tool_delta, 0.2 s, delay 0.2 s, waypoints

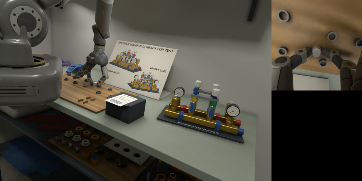R -193 296 1014, -5 100 -5, -92 -3 39, 23, tips 0 -25 175, 30 120 161, 0 21 177, -30 123 159. Camera 330, 3 30 95, 99 -12 0

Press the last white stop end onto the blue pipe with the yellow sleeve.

R500500500500500501481t500516494i500490507m500477491r500487510
